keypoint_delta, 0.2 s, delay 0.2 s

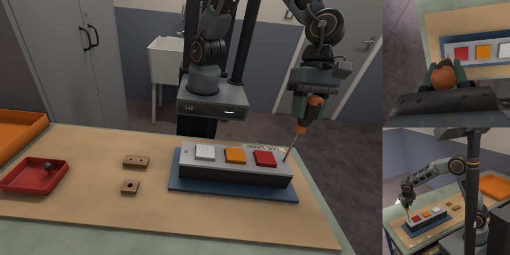R 301 222 402, -2 92 -39, -100 -3 -1, 32. Base. Camera 461, 5 58 81, 100 -8 0

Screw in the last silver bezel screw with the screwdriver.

R540502477394499520473502552 B500500500
